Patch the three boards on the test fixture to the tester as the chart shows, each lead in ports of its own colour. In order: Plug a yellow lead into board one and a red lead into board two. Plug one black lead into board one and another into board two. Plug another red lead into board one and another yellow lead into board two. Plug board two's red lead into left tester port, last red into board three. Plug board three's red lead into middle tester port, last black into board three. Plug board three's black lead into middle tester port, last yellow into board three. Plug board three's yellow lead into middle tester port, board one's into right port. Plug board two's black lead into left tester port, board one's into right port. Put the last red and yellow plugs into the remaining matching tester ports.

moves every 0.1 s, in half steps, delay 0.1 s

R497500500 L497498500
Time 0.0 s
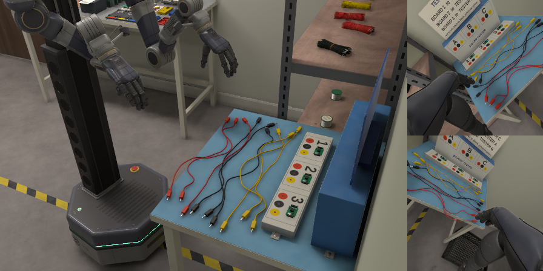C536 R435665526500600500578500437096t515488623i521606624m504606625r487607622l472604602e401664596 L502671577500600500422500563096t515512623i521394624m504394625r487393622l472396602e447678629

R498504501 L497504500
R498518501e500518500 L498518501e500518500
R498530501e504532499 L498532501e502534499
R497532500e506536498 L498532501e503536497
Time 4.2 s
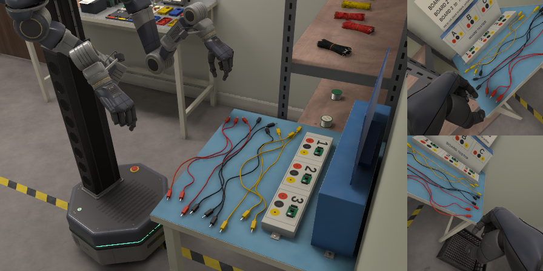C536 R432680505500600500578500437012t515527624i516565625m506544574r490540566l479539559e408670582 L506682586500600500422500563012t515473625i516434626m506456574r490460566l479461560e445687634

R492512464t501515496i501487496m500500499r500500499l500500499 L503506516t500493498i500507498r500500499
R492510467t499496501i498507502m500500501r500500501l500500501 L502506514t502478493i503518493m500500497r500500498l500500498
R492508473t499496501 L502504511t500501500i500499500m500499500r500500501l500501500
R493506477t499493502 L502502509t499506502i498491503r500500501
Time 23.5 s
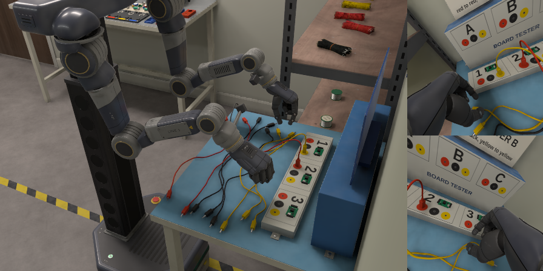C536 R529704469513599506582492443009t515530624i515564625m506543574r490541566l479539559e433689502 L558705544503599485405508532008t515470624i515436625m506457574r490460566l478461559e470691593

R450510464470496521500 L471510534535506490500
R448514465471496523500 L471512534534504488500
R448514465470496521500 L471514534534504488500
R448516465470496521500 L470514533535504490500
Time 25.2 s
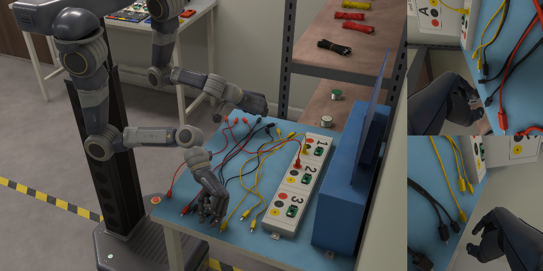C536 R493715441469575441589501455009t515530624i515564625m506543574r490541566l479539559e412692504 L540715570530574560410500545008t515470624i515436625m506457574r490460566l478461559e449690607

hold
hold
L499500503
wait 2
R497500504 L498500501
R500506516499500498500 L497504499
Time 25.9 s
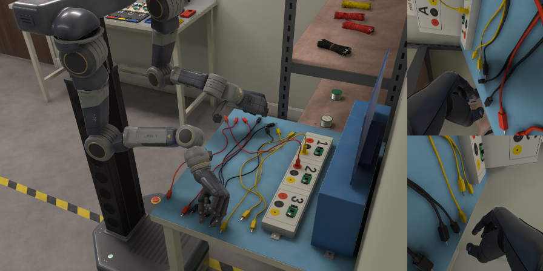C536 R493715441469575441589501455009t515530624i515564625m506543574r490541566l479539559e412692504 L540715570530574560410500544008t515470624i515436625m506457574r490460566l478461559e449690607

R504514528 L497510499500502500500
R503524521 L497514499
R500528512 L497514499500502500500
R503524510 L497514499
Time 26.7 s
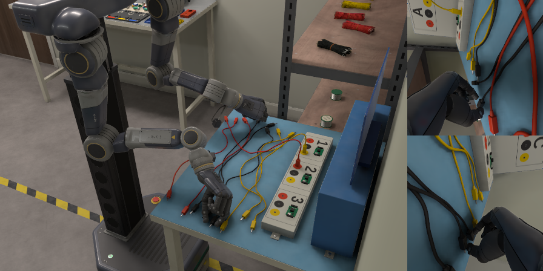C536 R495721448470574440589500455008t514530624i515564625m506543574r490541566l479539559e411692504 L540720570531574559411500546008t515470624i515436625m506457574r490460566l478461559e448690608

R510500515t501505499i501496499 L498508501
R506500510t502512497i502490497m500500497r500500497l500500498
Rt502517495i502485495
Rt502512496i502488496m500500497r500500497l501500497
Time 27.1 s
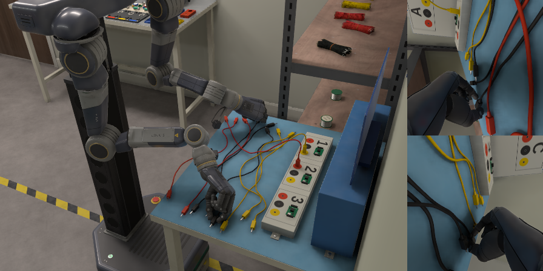C536 R497722450470574440589500455000t515536623i516559624m506543572r490541564l479539558e413692504 L540721570531574560411500546008t515470624i515436625m506457574r490460566l478461559e448690608

Rt500502499i500497499m500500497r500500497l501501497
Rt500498501i500501501m500500497
Rm500500497r500500497l500500498
Rm500500497r500501498l500500498
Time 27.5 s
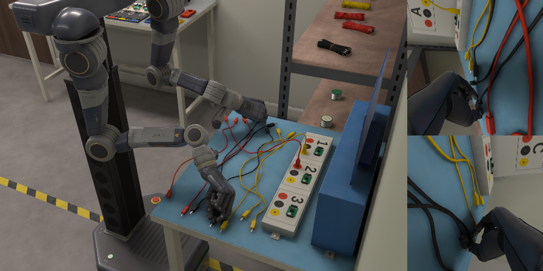C536 R497722450470575440589500455001t515534623i516559624m506544569r490541561l479540555e413692504 L540721570531574560411500546008t515470624i515436625m506457574r490460566l478461559e448690608

Rm500500499r500501499l500500499
Rm500500501r500501501l500500501
Rt501505499i500498500 Lt500495500i500504500
Rt501509497i501494498m500501500r499500500l500501500
Rt501512496i501491497m500500498r499501498l500501498 Li501505500
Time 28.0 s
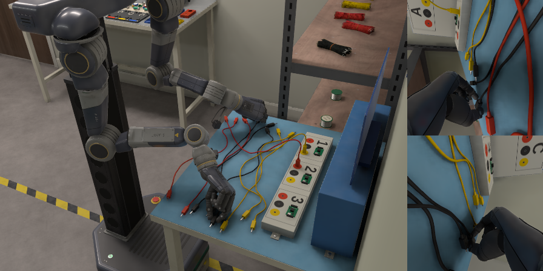C536 R497721450470575440589500455001t515535624i516558625m507544568r490541561l479540555e413692504 L540721569531574559411500546005t515467624i515438626m506457574r490460566l478461559e448690608

Rm500500497 Lt501495500i501506500
Rt501510497m500500497r500501497l500501498 Lt500496500i501506500
Ri502491497m500500497l500501498 Lt500496500i501508499
Rm500501498r500501498 Lt500498499i501506498
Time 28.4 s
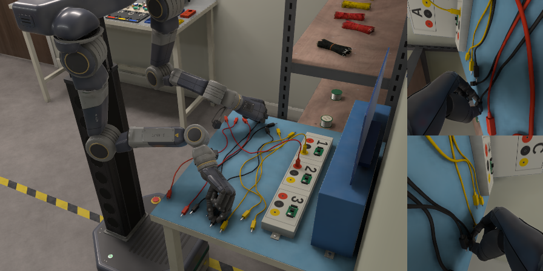C536 R497721450470575440589500455000t515536623i516558624m507544565r490542558l478541552e413692504 L540721569531574559411500546001t515464625i515439627m506457574r490460566l478461559e448690608

Lt501494498i502510497m500500499r500500499l501500499
Lt501489496i502514495m500500497r500500497l501500497
Lt502487495i503516494
Lm500500497r500500497l501500497
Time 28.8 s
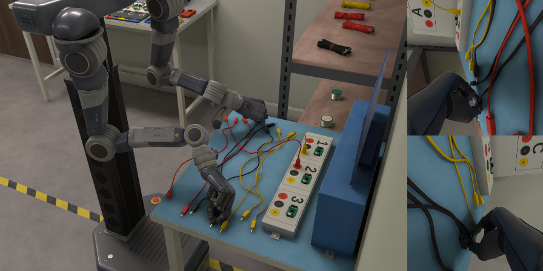C536 R497721450470574440589500455000t515536623i517558624m507545563r490543556l478542551e413692504 L540721569531574559411501546000t515462624i516441626m506456572r490460564l479461557e448690608

Lm500500497r500500497l501500498
Lt501488496m500500497l500500498
Lm500500497r500500497l500500498
hold
R501496502502500499500t503514496i502486495m500500499r500500499 L498498501497500502500t502484494i504520492m500500497r500500497l500499498
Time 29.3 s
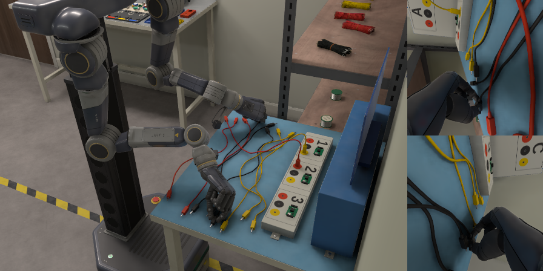C536 R497721450470574440589500455000t515536623i517558624m507545563r490543556l478542551e413692504 L540721569531574559411501546000t515462624i516441626m507456568r491460560l479461554e448690608

R505482504509502495500t503515495 L502486499490498503500t502483494i504521492m500500497l500499498
R512464505517504489500t502512496i501487496 L504472495482496505500m500500497r499499498
R517450509524504485500t501507498i500492498 L510456492473494508500t503485495i499518493m500500497l500499499
R523446512529506482500t501505499i501494498 L514450488466492510500t504490497i496511496m500499498l500499499
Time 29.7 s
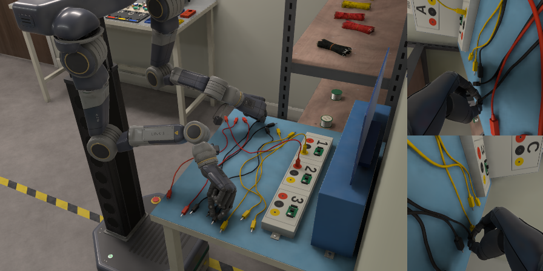C536 R499718451472579446588499453000t515537623i516558625m507545563r490543556l478542551e414692504 L541719569529579554410502544000t514462624i521443626m507456565r490460558l479460552e448690607

R529454516532506480500 L520454482465492508500t505492498i497509497r500499499
R537466521532506480500 L521464477465492508500i500509497l500499499
R543476524531506481500 L524472473465492508500r500498499
R548482528531506481500 L528480468464492509500
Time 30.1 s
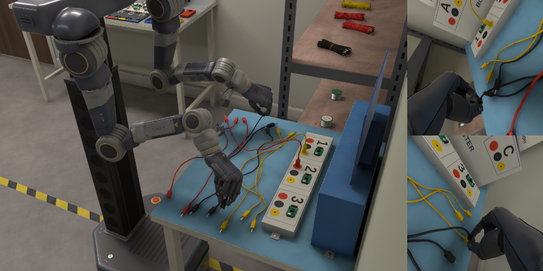C536 R506709455483593467586498449001t515535624i516558625m507545562r490543556l478542551e422691503 L545710564520592534408506538000t516464624i516442626m507455563r490459557l478459551e453691602

R549488530532506480500 L530486467465492510500
R549490530532506480500 L531488465466492510500
R549492530531506481500 L532490464465492508500
R549492530531506481500 L531490462464492509500
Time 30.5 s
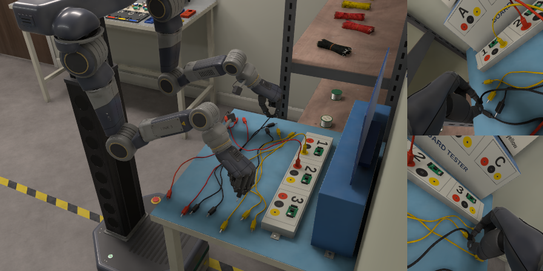C536 R517706462496599491583498445001t515535624i516558625m507545562r490543556l478542551e430690502 L551707556512599509405508530000t517464624i516442626m507455563r490458556l478458551e461692597

R550492529532506480500 L530490463464492509500
R550492529532506480500 L531492465465492508500
R549492530531506481500 L531492465465492508500
R549492530531506481500 L530492463464492509500
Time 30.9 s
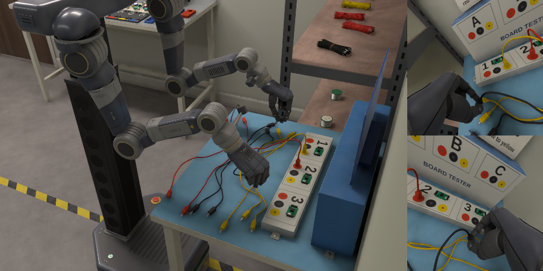C536 R529705470511598515580500441001t515535624i516558625m507545562r490543556l478542551e436688501 L558705546505598483403509522000t517464624i516442626m507455563r490458556l478458551e468691594

R549492530531506478500 L530492463464492509500
R549492530531508478500 L532492464465490508500
R549494530531508481500e517494509 L531494465466490510500
R549496530531506481500e517492511 L530494463465492508500t500490497
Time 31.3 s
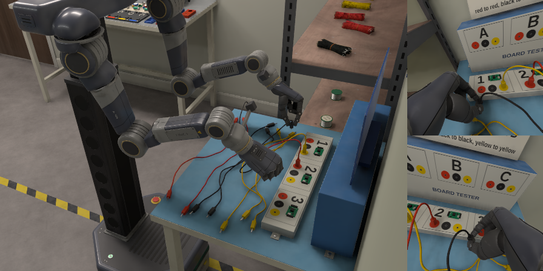C536 R541703477526589536577503437001t515535624i516558625m507545562r490543556l478542551e439687501 L565703537501591458401507513000t517464624i516442626m507455563r490458556l478458551e473691591

R550496532532506480500 L530494463465492508500
R547498531530506479500t501508497 L528496464465492508500i501510497
R545504528528506480500 L526504465467494507500i501509497
R535516522522504486500t502509497i501492497 L521516472476494506500
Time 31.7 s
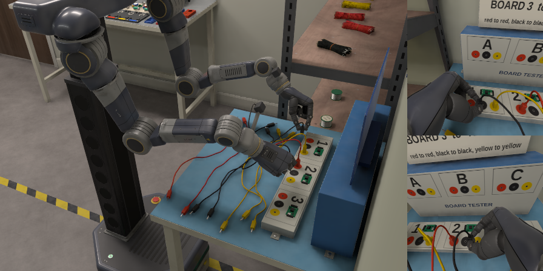C536 R555702485542572556575507434001t515536624i516558625m507545562r490543556l478542551e443685503 L573702527498574433400502505000t515464624i516442626m507455563r490458556l478458551e478689589

R516528512512502493500t501510497i501490497 L510528485486496503500i502511497
R502528503t501508497i501491497 L500526496t501491497i501510497
R496516500t501505498i501495498 L497514502
R496502500499502498500
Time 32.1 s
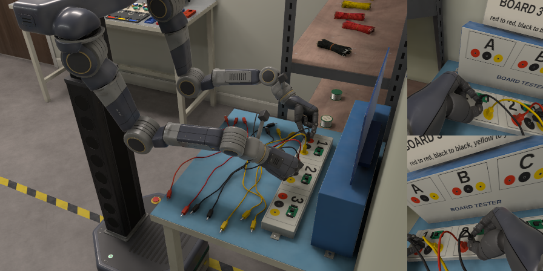C536 R559707488546565561575509434000t515536624i516558625m507545562r490543556l478542551e443686503 L575707523497568426400500503000t515463624i516442626m507455563r490458556l478458551e478689588

hold
hold
R500502500495500498500 L500504500499500498500
R499506498492500498500 L500510500
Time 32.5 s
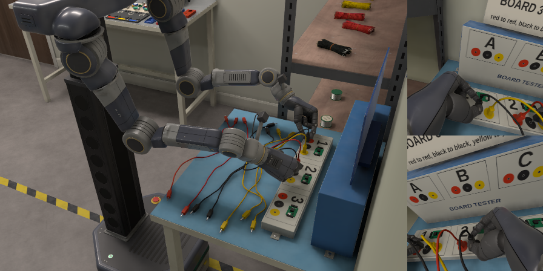C536 R558707488547565560574508433001t515536623i516558624m507545562r490543556l478542551e442686504 L575707523498568426400500503000t515464624i516442626m507455563r490458556l478458551e478689589

R497508499494500497500 L498512501499500498500
R496510500 L498508501
R498510501 L497508499
R498510501498500501500 L497508499
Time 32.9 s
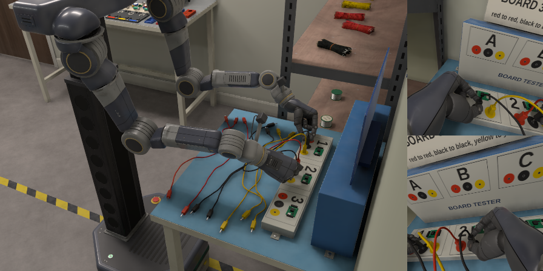C536 R558709488548566557574504433001t515536623i516558624m507545562r490543556l478542551e441686504 L576709523498567426400501503000t516464624i516442626m507455563r490457556l478458551e477689589

L497508499t501490497
Lt501488496i502512496
Rt500507498i501493498 Lt501486495i503514495
Rt500509497i501491497 Lt501484494i503516494
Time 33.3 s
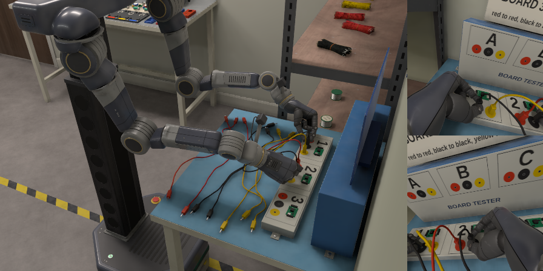C536 R558710488548567557574504433001t516536623i516558624m507545562r490543556l478542551e441686504 L576710523499567426400502503000t516463624i516442626m507455563r490458556l478458551e477689589

R498504501t501514495i502486495m500500501 Lt501479492i503521491
R497506502t502523491i504477490r500500501 L497506502t502469485i505531484l500500501
R495510503t503531485i506470484 L497510502t503465482i507534481
R493514504t503531485 L495514503t504465482
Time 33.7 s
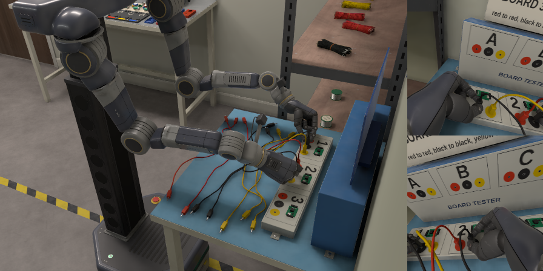C536 R558710488548567557574504433000t516537623i516557624m507545563r490543556l478542551e441686504 L576710524499567426400502503000t516463624i516443626m507455563r490457556l478458551e477689589

R494518506i506470484r500500499 L494516501i507535480l501500500
R494520506 L493520499
R492524507m500500499 L492524498
R494528506 L492528498
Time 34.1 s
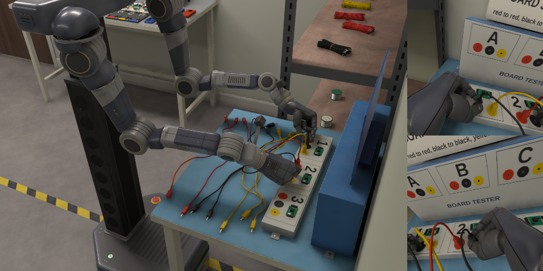C536 R558711488549566557574503433000t516538623i517557624m507545563r490543556l478542551e440687504 L575711524500566425400502503000t517462624i516442626m507455563r490457556l478458551e476689589

R497532506 L492532498
R497532506 L492532498
R494526506
hold
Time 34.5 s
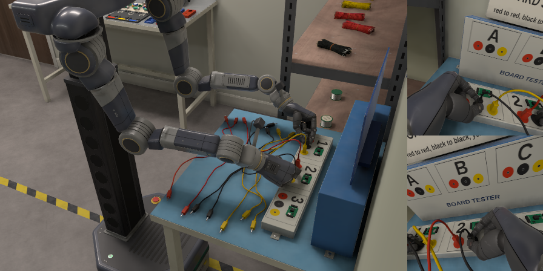C536 R558713488550566557574502432000t517538623i517557624m507545562r490543556l478542551e440687504 L575713524500566425400503502000t518462624i517442626m507455563r490457556l478458551e476690589

hold
R497512504t501516494i502484494 L496512500t501482493i503519492
R501502502t500501500i500499500 L500502500t499500500i500501500
R500502500t500499500i500501500 Lt500502500i499499500
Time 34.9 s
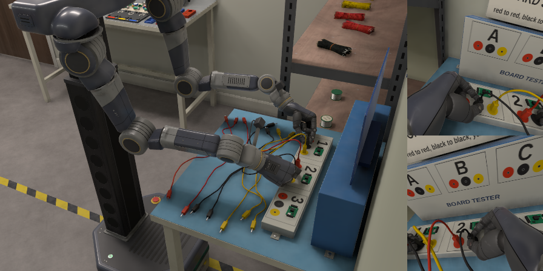C536 R558713488549566557574503433000t517536623i517558625m507545562r490543556l478542551e440687504 L575713524499567426400502503000t518463624i519442626m507455563r490457556l478458551e477690589

R498502501501498502500t500498500i500503500 L499502498t500502500i499497500
Rt500499499 Lt500502499i499496499
Lt499505500i499495500m500500502r500501502l500501501
Lt497505500i498497500m500500506r500501504l500500503
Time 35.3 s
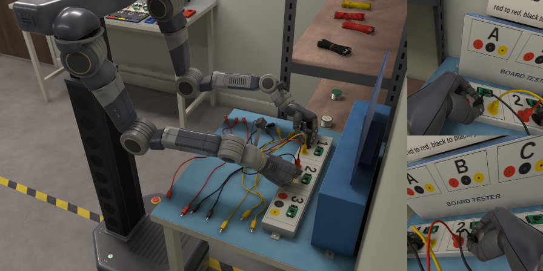C536 R558713488547567558575504433003t517534623i517561625m507545562r490543556l478542551e441687504 L576713524498567426400501503005t518467624i516438626m507455563r490458557l478458551e477690589

R498498501i500499500 Lm500501508l500501504
Lt498501500m500500505r500501506
Rt499498501i499500500m500499504r500500503l501498502 Lr500501505l501503504
Rm500499505 Lm500500502r500501505l501502503
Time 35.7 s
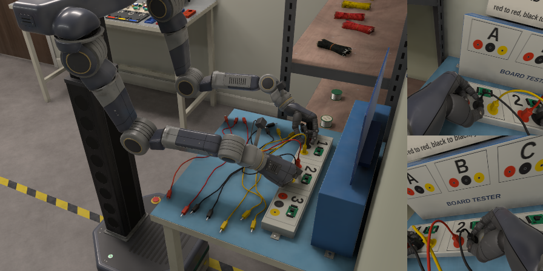C536 R558713488547567558575504434003t517534623i516560625m507544563r490543557l478541552e441687504 L575713524498567426400501503009t516470624i515436626m507456570r490459563l478460556e477690589

Rr500499502 L497496499r500500502l501501503
Rt499498500i500502500m500500505r500500502l500499503 Lm499500502r500500501
Ri500502501m499500505r500497504l500499504 Lm499500502r500500501
Rt499499501m499500505 Ll500500501
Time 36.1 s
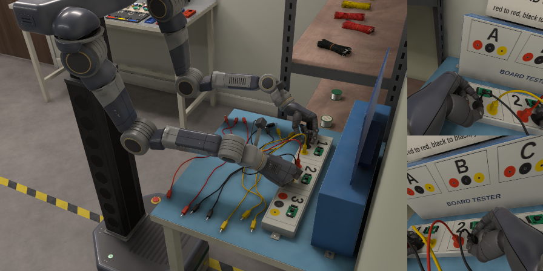C536 R558713488548567558575504434006t516531624i516562625m507543569r490542560l478539554e441687504 L575713524498567426400501503009t516470624i515436626m506456572r490460565l479461559e477689589

Rt499499501r500499504l501499502
R493492495i499500500m500500502r500501503l501500502 L499492510m500500501
R483478482m500500502r500500502 L499478523
R470468471493500504500r500500502 L490468535507500501500
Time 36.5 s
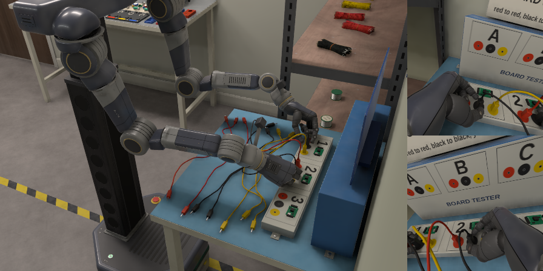C536 R557711486548567557575504433008t515530625i515563626m506543573r490540565l479539558e440687503 L576711526498567426400501503009t516470624i515436626m506456574r490460566l479461560e476690590

R460468465483498511500l500500501 L477468540519498501500
R457472464476496515500l500500501 L465472540529496502500
R459480468472494520500 L459478534536498503500
R459484472470494521500 L459484530539498504500
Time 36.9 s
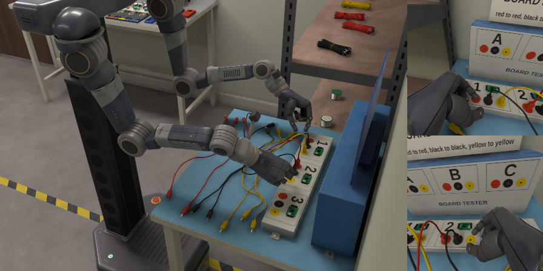C536 R549706479540578548576502435008t515530625i515563626m506543574r490540566l479539559e439687502 L570706534499578437400500501009t515470624i515436626m506456574r490460566l479461560e474690591

R461486471468494520500 L461488529536496503500
R459490472468494520500 L459492530536496503500
R460492474470494521500 L458494528539496504500
R460496474470494521500 L460498527539496504500
